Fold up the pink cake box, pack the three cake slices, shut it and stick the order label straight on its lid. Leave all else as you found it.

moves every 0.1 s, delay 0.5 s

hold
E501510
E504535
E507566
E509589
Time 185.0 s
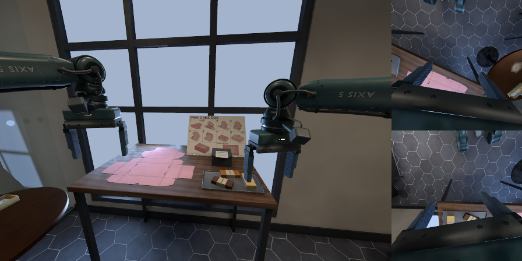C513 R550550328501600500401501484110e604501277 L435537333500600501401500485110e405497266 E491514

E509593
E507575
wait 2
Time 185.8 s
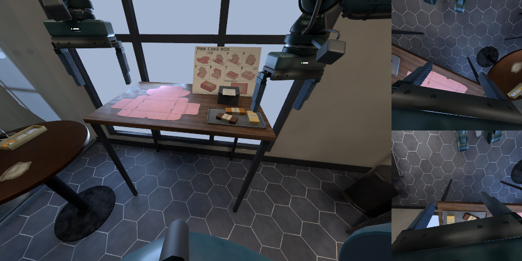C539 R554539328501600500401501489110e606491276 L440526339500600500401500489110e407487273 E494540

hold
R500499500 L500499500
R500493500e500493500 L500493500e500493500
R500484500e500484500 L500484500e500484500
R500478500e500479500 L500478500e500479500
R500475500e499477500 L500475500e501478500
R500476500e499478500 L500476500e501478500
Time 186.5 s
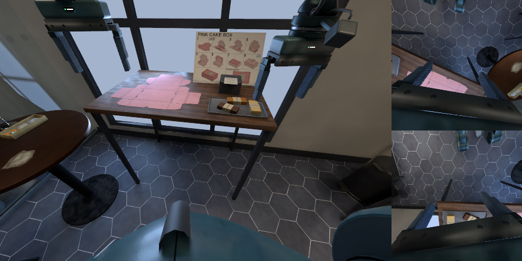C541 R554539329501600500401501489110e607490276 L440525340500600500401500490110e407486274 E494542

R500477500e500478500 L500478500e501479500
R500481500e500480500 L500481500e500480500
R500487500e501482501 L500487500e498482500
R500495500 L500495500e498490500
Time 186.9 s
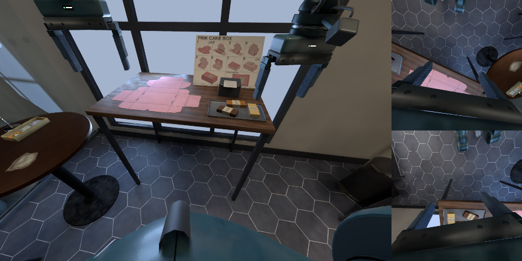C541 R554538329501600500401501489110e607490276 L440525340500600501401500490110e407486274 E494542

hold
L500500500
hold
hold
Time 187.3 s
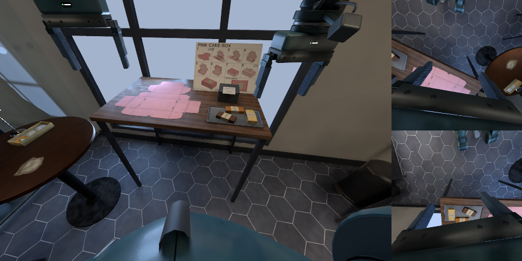C541 R554537329501600500401501489110e606489276 L440524340500600500401500490110e407486274 E494542

hold
R501499500
R503497501501502501500
R507495502502504502500
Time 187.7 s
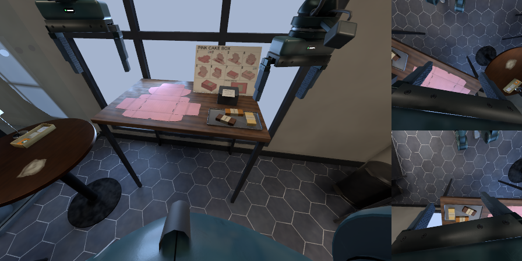C541 R554539329501600500401501489110e607490276 L440526340500600500401500490110e407486274 E494542

R510494503502505502500
R513492503503506503500e508501489
R517489504504507504500e510502485
R520488504504509505500e512504484 L500500500
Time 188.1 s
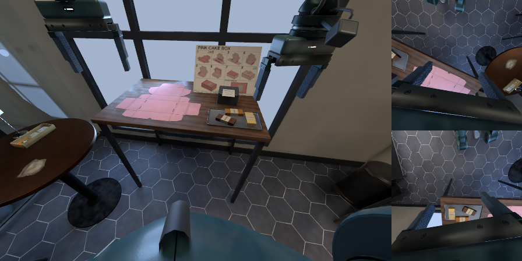C541 R555538329501600500401501489110e607490276 L440525340500600501401500490110e407486274 E494542

R523488504505510506500e514507483
R525486504506511508500e516509481
R527486503506512509500e516512480
R529487502505513510500e517515479
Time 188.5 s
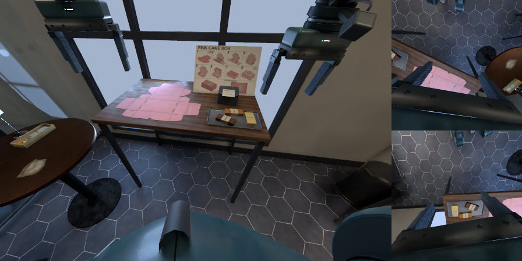C541 R559536330497600504400497496110e610491272 L440525340500600500401500490110e407486274 E494542

R531488501505513511500e517518480
R531489501506513512500e517521480
R530491501506512513500e517525482
R529494501505511515500e516528485
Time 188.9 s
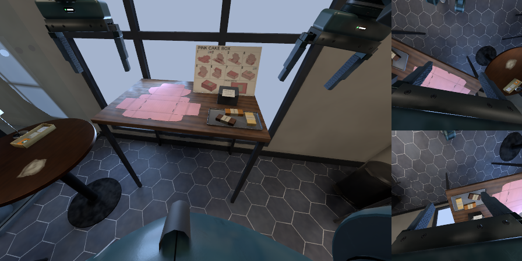C541 R570530332487598514402485513110e616494264 L440526340500600500401500490110e407486274 E494542

R528497502505511516500e515532487
R524499504504510517500e512533491
R519501506504509518500e510535497
R515503508503508518500e508537502
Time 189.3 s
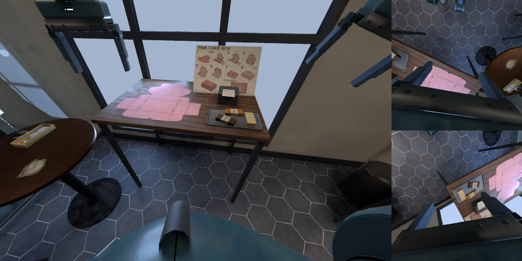C541 R582525332475594524409469528110e624502255 L440526340500600500401500490110e407486274 E494542

R510504510503506518500e506538507
R503505513503503518500
R496504517502501518500e500535518
R490506521501499517500e496529523 Le500498500
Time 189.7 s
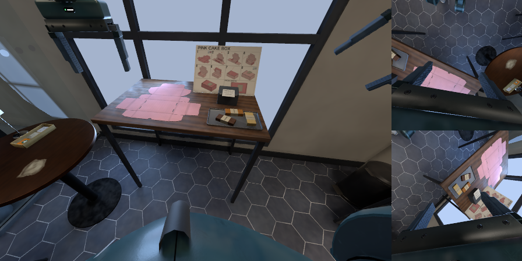C541 R595523333455581538428442539110e630516250 L440525340500600500401500490110e407486274 E494542

R484507526501498515500e492530531
R478511532500496512500e488526536
R472517537499494508500e483520543
R464524542498492504500e477517547
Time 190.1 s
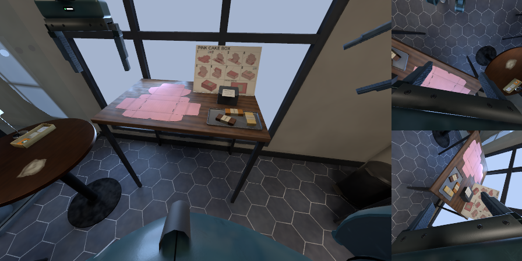C541 R598525339438564545450423541110e633534253 L440525340500600501401500490110e407486274 E494542

R458531544498491499500e473511548
R453535543499490494500e472501545
R452535538499490489500e469497542
R452533533500489486500e466493540
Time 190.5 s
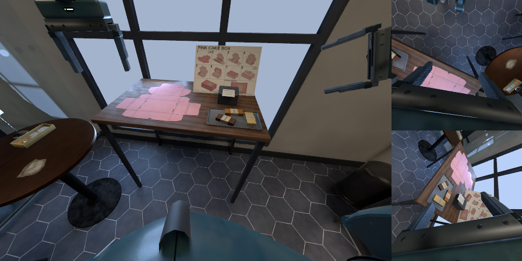C541 R590530351423549541466414539110e629546266 L440525340500600501401500490110e407486274 E494542

R453530528501489484500e466488536
R456525524502489482500e465483532
R460521520503490481500e466481527
R465516518504490480500e465479523
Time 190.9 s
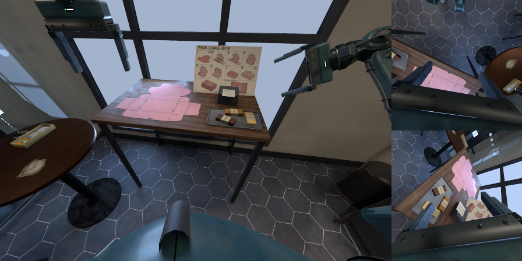C541 R571543370420554528457417536110e618551287 L440525340500600501401500490110e407486274 E494542

R472510516505491480500e467478520
R477505514506492480500e468477516
R482500512506493480500e470475512
R487495511506493480500e470475509
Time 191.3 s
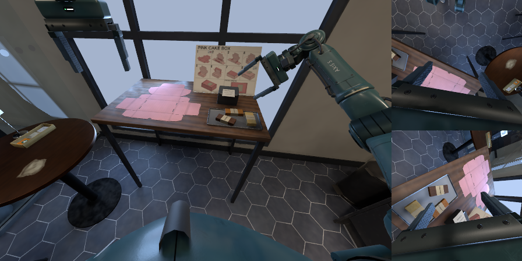C541 R550555382433572515432431525110e602546303 L440525340500600501401500490110e407486274 E494542

R491492511507494482500e474478506
R494490510507496483500e477481504
R497489509506497485500e479482502
R498487508505497487500
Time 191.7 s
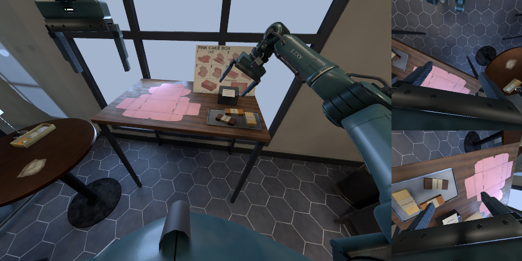C541 R538559389456589514412454509110e587536312 L440525340500600500401500490110e407486274 E494542

R499487507505498489500
R500489505504498490500
R500491504503499492500
R500494502502499495500
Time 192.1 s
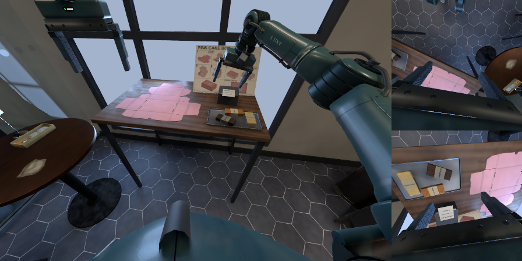C541 R534555393480596520402480499110e575526316 L440525340500600500401500490110e407486274 E494542

R500496501
R500499501501500500500
R500500500
hold
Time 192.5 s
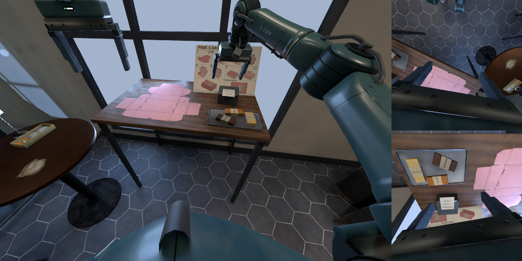C541 R534550396495596526400497494110e567520316 L440525340500600501401500490110e407486274 E494542

hold
R500510500500500500460 L496517516502500500460
R500519500500500500460 L493534532505501501460
R500524501499500500460 L492541539506501501460
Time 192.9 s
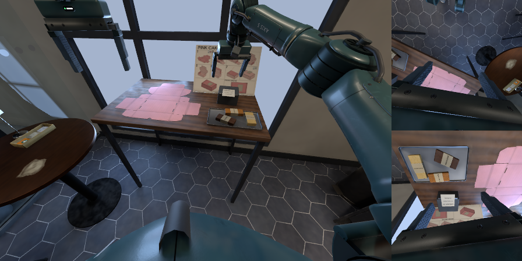C541 R534548396498596528400500494110e565518316 L440525340500600501401500490110e407486274 E494542

R500522500499500500460 L492539537506501500460e498524520
R500521499500500500460 L491539536506501500460e499526521
R500522500500500500460 L491540538507501501460
R500523500500500500460 L492539538507501501460
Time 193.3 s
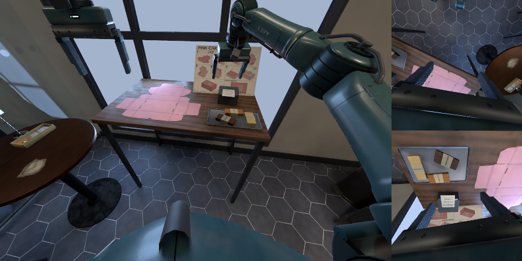C541 R534551396498596528400500494103e566519316 L439530345500600503401500490101e407487276 E494542

R500522500500500500460 L492539537506501501460
R500521499500500500460 L492539537506501501460
R500521500500500500460 L492538537507501501460
R500522500500500500465 L492538538507501501467
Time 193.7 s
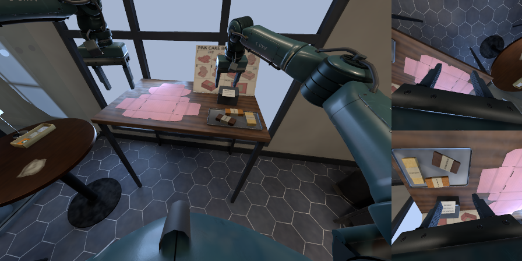C541 R534561396498596528400500494067e570524316 L436548361500599511400501491065e407497284 E494542

R500521500 L492536536506501501500
R500513500 L496522522504501500500
L499507507
hold
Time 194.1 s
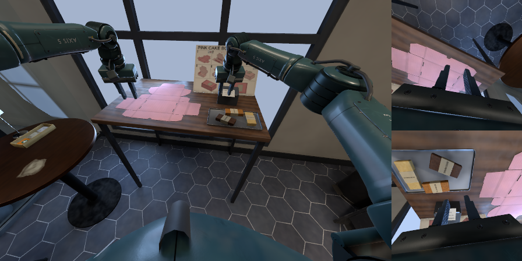C541 R534571396498596528400500494031e572529317 L432566378499598520400500493029e411509293 E494542

hold
hold
hold
L500499500 B501501500
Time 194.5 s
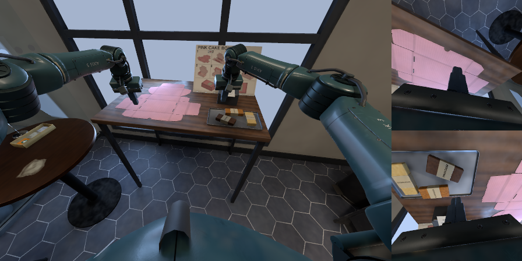C542 R534578396498596528400500494000e573533316 L429578389499596526400500494000e418522300 E494542

B503504498
R500500500 B505508496
B508512495
B511516494
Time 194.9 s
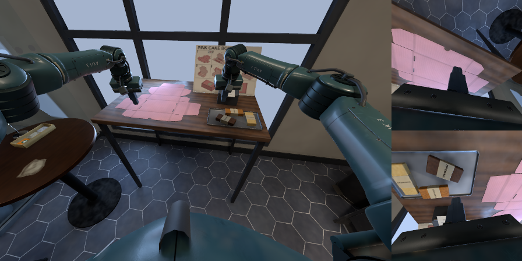C541 R534578396498596528400500494000e573533317 L429578389499596527400500494000e418522300 E494542

B514520492
B516523490
B518527488
B520530487
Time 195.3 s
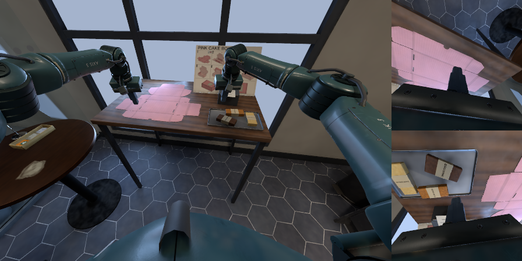C541 R534578396498596528400500494000e574533317 L429578389499596527400500494000e418521300 E494542

B522532487
B523533486
B525535485
B525536485
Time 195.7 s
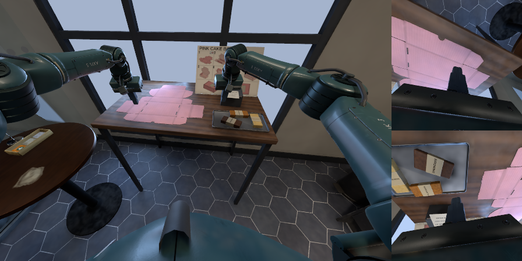C541 R534578396498596528400500494000e574533316 L429578389498596527400500494000e419521299 E494542

B526537484
B526536484
B526537484
B525536485
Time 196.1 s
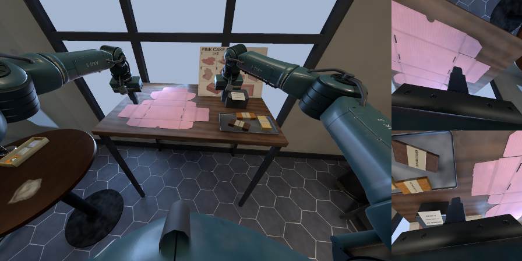C541 R534578396498596528400500494000e575533316 L429578389499596527400500494000e420522299 E494542

B524535485
B523533486
B521530487
B519528488
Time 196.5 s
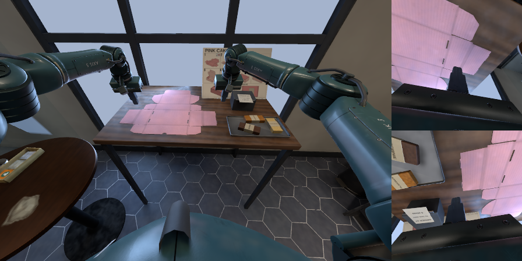C541 R534578396498596528400500494000e575533316 L429578389499596527400500494000e420522299 E494542

B517525489
B515522491
B513519492
B510515494
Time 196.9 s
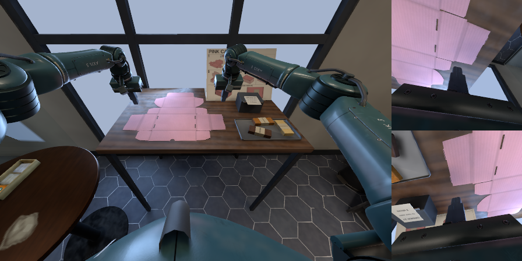C541 R534578396498596528400500494000e575533316 L429578389499596527400500494000e420522299 E494542

B508511495
B505507497
hold
hold
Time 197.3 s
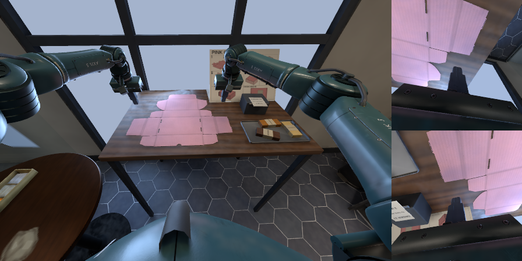C541 R534578396498596528400500494000e574533316 L429578389499596527400500494000e419521299 E494542

hold
hold
hold
hold
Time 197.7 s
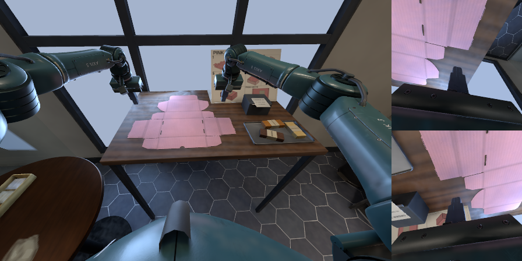C541 R534578396498596528400500494000e574533316 L429578389499596527400500494000e418521300 E494542

hold
R501514501 L501513501
R503527502 L502526502
R503533503 L503531503
R503532503 L503530503501500500500
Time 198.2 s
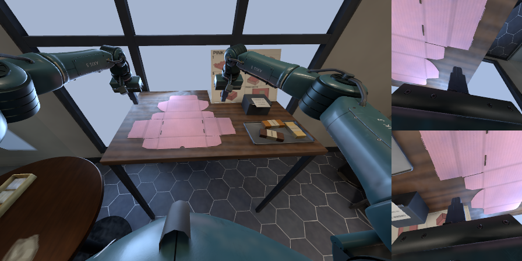C541 R534578396498596528400500494000e573533317 L429578389499596527400500494000e418522300 E494542

R503532503 L503529503
R503530503 L502528503
R502526501 L502524501
R501519498 L501518499
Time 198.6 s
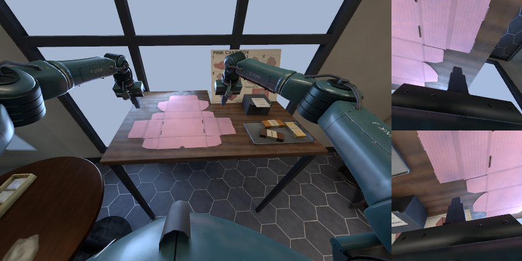C541 R535585397499596528400500494000e574536317 L430585390499596527400500494000e418524301 E494542

R500509495 L500510495
R500504491 L500504491
R501505485497500500500 L500501486498500500500
R501505479494499500500 L501500480496500500500
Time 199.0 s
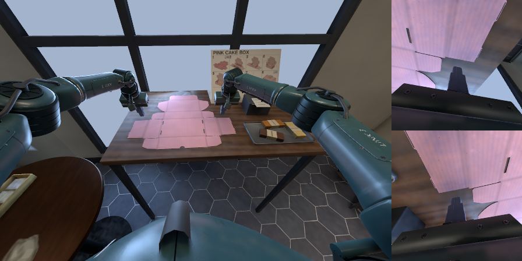C541 R536599398499596528400500494000e573542317 L431598391499596528400500494000e420532302 E494542

R501505472 L502500471
R501505464497500500500 L502500464e466484482
R501505459 L502499460e468484481
R502505459 L503499460499500500500
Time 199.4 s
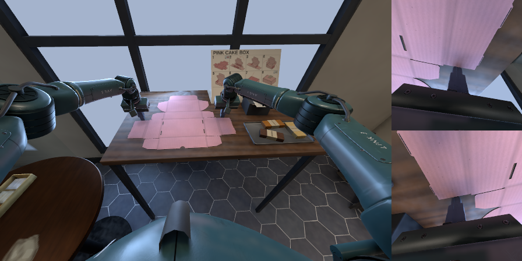C541 R536602397498596529400500494000e575544316 L431602389499596528400500494000e417533302 E494542

R502505460 L503501459
R502505461 L503501459e473497479
R501504462 L502500462
R501504466496500500500 L502500466
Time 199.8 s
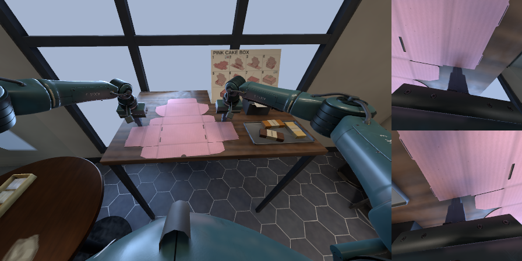C541 R537602387498596527400500493000e584544313 L432602377498597525400500494000e406526296 E494542

R501504474 L502500475
R501503483 L501500484
R501497492 L500494494
R499490497 L500487501499499499500
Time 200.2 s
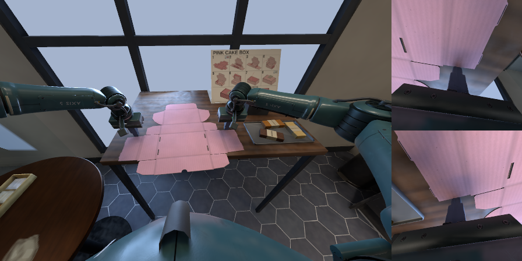C541 R537602369498596527400500494000e596544308 L433601357498597525400500493000e395521287 E494542

R492484495 L500484505497495495500
R483484486500500500540 L498485507495490491500
R472486474500500500540 L497488509491485485500
R465488465500500500540 L497491509488480481500
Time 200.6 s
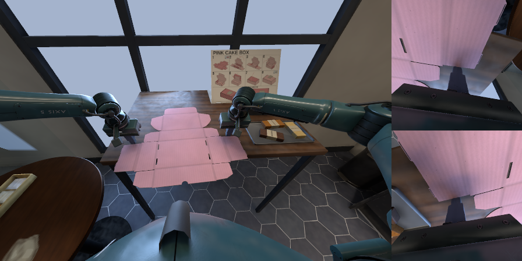C541 R538602361498597525400500494000e601543305 L433601348498597524400499494000e389520282 E494542

R462491462500500500540 L497492509487477479500
R460493462501500500540 L497492510487476478500
R460497465503499500540 L498492510488477479500
R460502469505498500540 L498493510488477479500
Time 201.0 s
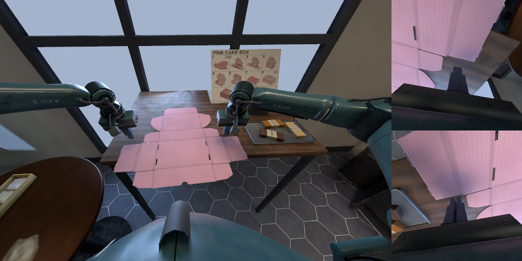C541 R532596355498597524400500494007e600541305 L433594350506598519402509483000e388519280 E494542

R459506471507498501540 L500495511487477479500
R460508474508498501540 L501498512488477479500e501514504
R463509476508497501538 L504502513488477479500
R467508479507497501500 L505504515487477479500
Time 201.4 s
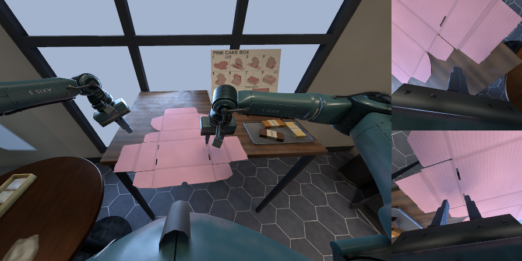C541 R515592339498596526400500493043e592540310 L431591354534594506421532447000e387525281 E494542

R480504488504499501500 L506505516488477479500
R494501496 L505505515488477479500
L505505515488477479500
L506506516488477479500
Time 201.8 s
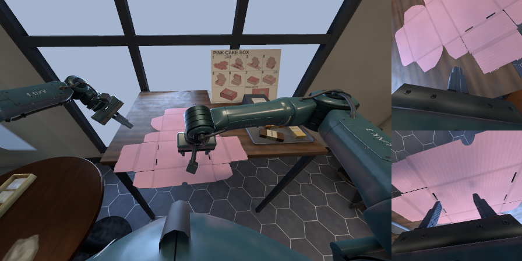C541 R500594328497593536400500491075e576541316 L431589358557582505452539421000e387531282 E494542

L505506515488477479500
L505505514488478480500
L504503510492485486500
L502501505496492492500
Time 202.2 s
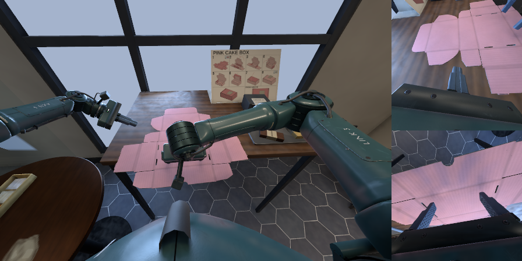C541 R490596322495590542401500489104e566543318 L434591366580558517501527404000e388541283 E494542

L500500502
hold
L501500500500500500500
hold
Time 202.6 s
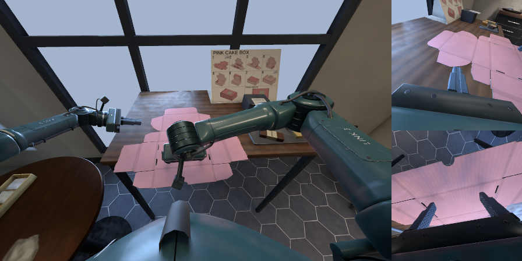C541 R490596322495591542401500489104e566543318 L436593372586537536537504407000e387550281 E494542

R500502501 L500501500
R502510503 L501503502
R503517505500499500500 L503505503500501500500
R502515504 L504506504500502500500
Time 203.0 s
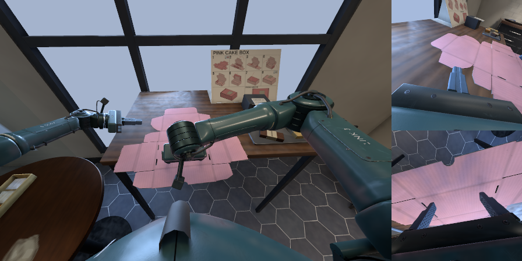C541 R490596322495591542401500489104e566543318 L436593373586534539542500409000e386552280 E494542

R501510501 L503506504
R500509500 L503506504500501500500
R500508500 L507505505
R500505500 L519503509500501501500e512499511
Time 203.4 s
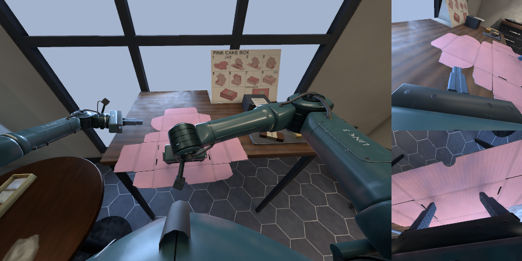C541 R491599323495591542401500488104e566544318 L437594374586534539542500409000e387552280 E494542

L530502514e518499516
R500501500 L530501514500500500500e517501513
R500498500500500501500 L523501510
R500492504504497502500 L512501506
